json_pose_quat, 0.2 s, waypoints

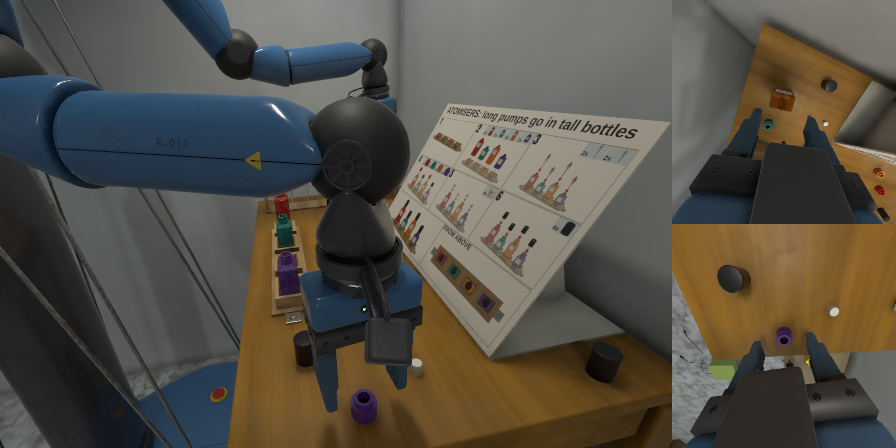R 395 -339 46, 0 0 -100, 99 12 0, 61. L 622 299 154, 14 3 -99, 21 -98 0, 61. Base. Camera 341 -562 315, 14 91 -40, 98 -18 -5
{"right": {"position": [0.395, -0.339, 0.046], "rotation": [0.001, 0.662, 0.749, 0.001], "gripper": 0.061}, "left": {"position": [0.622, 0.299, 0.154], "rotation": [0.006, -0.992, -0.106, -0.071], "gripper": 0.061}, "base": [0.000, 0.000, 0.000]}

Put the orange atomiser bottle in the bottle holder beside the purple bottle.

{"right": {"position": [0.394, -0.339, 0.046]}, "left": {"position": [0.632, 0.305, 0.137], "rotation": [0.006, -0.993, -0.084, -0.081]}}
